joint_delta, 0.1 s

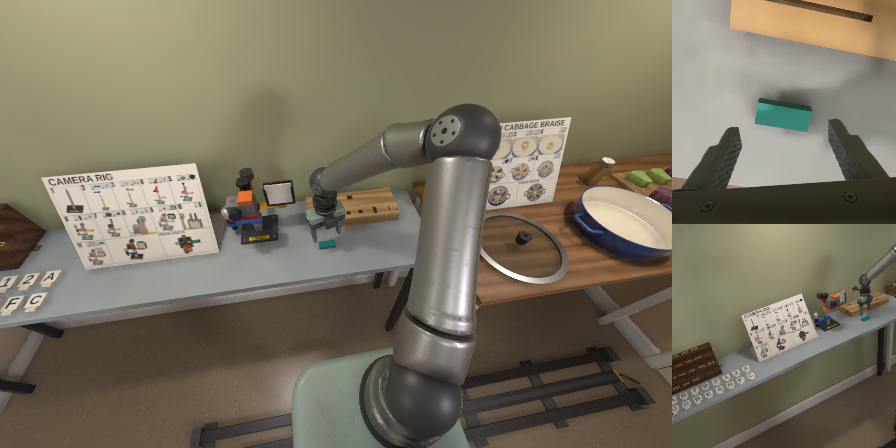R joints 27 44 48 110 -46 47 32, 516 81 66, 0 0 -100, 26 -97 0, 74. Torso joints 534. Base. Camera 9 137 722, 64 -11 -76, -17 -99 0

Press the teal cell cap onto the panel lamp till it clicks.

R482507473501499479590500 B500500500
